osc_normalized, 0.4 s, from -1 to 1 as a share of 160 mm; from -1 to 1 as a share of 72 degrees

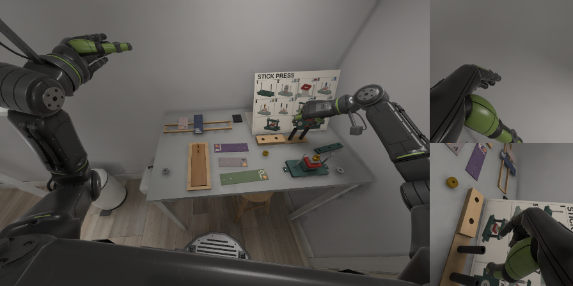R 606 -333 141, 40 -6 -91, 16 99 0, 33, tips 15 14 124, 15 80 126, 6 43 74, -10 40 66, -21 39 59. L 492 299 457, 85 -53 -5, -53 -85 4, 96, tips 15 12 123, 21 -106 124, 4 -106 125, -13 -107 122, -28 -104 102. Base. Camera 99 7 576, 63 6 -78, 10 -100 0

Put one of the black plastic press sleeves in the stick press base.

[0.075, 0.016, -0.124, 0.000, 0.000, 0.000, 0.33, 0.000, 0.000, 0.000, 0.000, 0.000, 0.000, 0.000, 0.000, 0.000, 0.000, 0.000, 0.000, 0.000, 0.000, 0.000, -0.001, 0.001, 0.000, 0.000, 0.000, 0.000, -1.00, 0.000, 0.000, 0.000, 0.000, 0.000, 0.000, 0.000, 0.000, 0.000, 0.000, 0.000, 0.000, 0.000, 0.000, 0.000, 0.000, 0.000, 0.000]
